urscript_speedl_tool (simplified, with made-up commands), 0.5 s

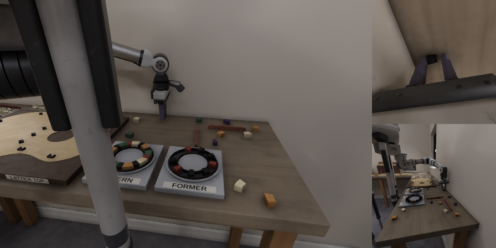R -94 337 790, 1 100 7, -10 7 -99, 30. Base. Camera 1220, 1 44 90, 100 -2 0

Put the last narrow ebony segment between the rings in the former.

speedl(in_tool([0.000, 0.008, 0.000, -0.10, 0.01, 0.00]), a=5)
rq_move(255)
set_base([0.000, 0.000, 0.000])
